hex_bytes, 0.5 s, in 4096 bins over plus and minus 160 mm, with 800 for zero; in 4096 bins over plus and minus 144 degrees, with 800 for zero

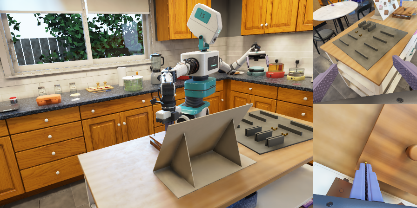R 39 459 925, 0 100 -1, 70 0 72, 2. L 797 222 1715, -26 50 -82, -95 3 32, 128. Base. Camera 535, -2 28 96, 100 6 0

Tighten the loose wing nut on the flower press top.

7FB8028028047FDB88FFC800800800800800800000800800800
